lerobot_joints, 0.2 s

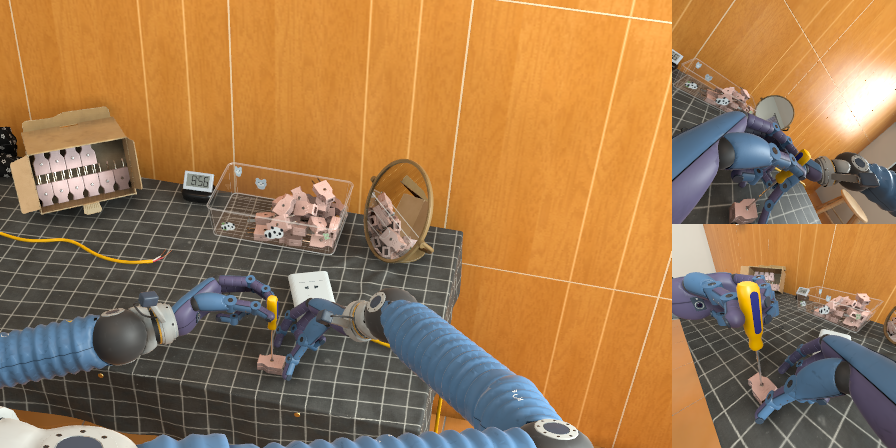R joints 79 66 -94 100 128 -33 -12, 676 -294 627, -31 56 -77, 88 47 -1, 37, tips 15 4 144, 15 78 142, 6 35 80, -9 31 70. L joints 48 19 -67 104 -18 -20 147, 661 -268 742, 1 -100 -1, -100 -1 -4, 13, tips 17 -27 145, 24 -55 142, 7 -54 142, -9 -29 61. Torso joints 217. Camera -521 -616 1936, 76 15 -64, 22 -97 3
{"right_j1.pos": 79.5, "right_j2.pos": 65.7, "right_j3.pos": -93.6, "right_j4.pos": 100.0, "right_j5.pos": 127.5, "right_j6.pos": -32.9, "right_j7.pos": -11.9, "right_grip.pos": 32, "right_thumb_x.pos": 15.4, "right_thumb_y.pos": 4.0, "right_thumb_z.pos": 143.7, "right_index_x.pos": 15.3, "right_index_y.pos": 77.5, "right_index_z.pos": 142.5, "right_middle_x.pos": 6.4, "right_middle_y.pos": 34.7, "right_middle_z.pos": 79.6, "right_ring_x.pos": -8.9, "right_ring_y.pos": 31.3, "right_ring_z.pos": 70.2, "left_j1.pos": 48.4, "left_j2.pos": 18.7, "left_j3.pos": -66.7, "left_j4.pos": 104.0, "left_j5.pos": -17.9, "left_j6.pos": -20.2, "left_j7.pos": 147.0, "left_grip.pos": 11, "left_thumb_x.pos": 17.4, "left_thumb_y.pos": -26.7, "left_thumb_z.pos": 144.9, "left_index_x.pos": 23.9, "left_index_y.pos": -55.0, "left_index_z.pos": 142.2, "left_middle_x.pos": 7.1, "left_middle_y.pos": -54.5, "left_middle_z.pos": 142.4, "left_ring_x.pos": -8.8, "left_ring_y.pos": -29.0, "left_ring_z.pos": 61.4, "t1.pos": 216.7}

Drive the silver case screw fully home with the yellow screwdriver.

{"right_j1.pos": 79.4, "right_j2.pos": 65.8, "right_j3.pos": -93.6, "right_j4.pos": 100.0, "right_j5.pos": 127.5, "right_j6.pos": -32.9, "right_j7.pos": -11.9, "right_grip.pos": 32, "right_thumb_x.pos": 15.0, "right_thumb_y.pos": 3.9, "right_thumb_z.pos": 143.6, "right_index_x.pos": 15.4, "right_index_y.pos": 77.6, "right_index_z.pos": 142.5, "right_middle_x.pos": 6.5, "right_middle_y.pos": 34.5, "right_middle_z.pos": 80.4, "right_ring_x.pos": -8.9, "right_ring_y.pos": 31.4, "right_ring_z.pos": 69.9, "left_j1.pos": 54.3, "left_j2.pos": 20.9, "left_j3.pos": -71.3, "left_j4.pos": 101.1, "left_j5.pos": -11.7, "left_j6.pos": -11.8, "left_j7.pos": 147.7, "left_grip.pos": 0, "left_thumb_x.pos": 18.3, "left_thumb_y.pos": -56.5, "left_thumb_z.pos": 141.4, "left_index_x.pos": 21.3, "left_index_y.pos": -40.1, "left_index_z.pos": 136.3, "left_middle_x.pos": 5.2, "left_middle_y.pos": -41.0, "left_middle_z.pos": 135.1, "left_ring_x.pos": -8.8, "left_ring_y.pos": -29.4, "left_ring_z.pos": 61.1, "t1.pos": 216.5}
